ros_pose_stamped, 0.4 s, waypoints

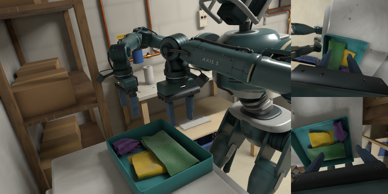R 511 -88 1041, 1 1 -100, 4 -100 -1, 100. L 437 159 1071, 1 0 -100, 100 0 1, 49. Base. Camera 734 664 1390, -34 -86 -38, -90 41 -14
right_pose: {position: {x: 0.5107, y: -0.0881, z: 1.0406}, orientation: {x: -1.000, y: -0.022, z: -0.004, w: 0.006}}
right_gripper: {position: 0.1003}
left_pose: {position: {x: 0.4370, y: 0.1587, z: 1.0710}, orientation: {x: 0.708, y: 0.706, z: 0.002, w: 0.002}}
left_gripper: {position: 0.0493}
base: {forward: 0.0000, left: 0.0000, turn_left: 0.000}

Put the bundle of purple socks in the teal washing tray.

right_pose: {position: {x: 0.5061, y: -0.0881, z: 1.0466}, orientation: {x: -1.000, y: -0.022, z: -0.001, w: 0.006}}
left_pose: {position: {x: 0.4371, y: 0.1587, z: 1.0712}, orientation: {x: 0.708, y: 0.706, z: 0.002, w: 0.002}}
base: {forward: -0.0001, left: -0.0001, turn_left: 0.000}
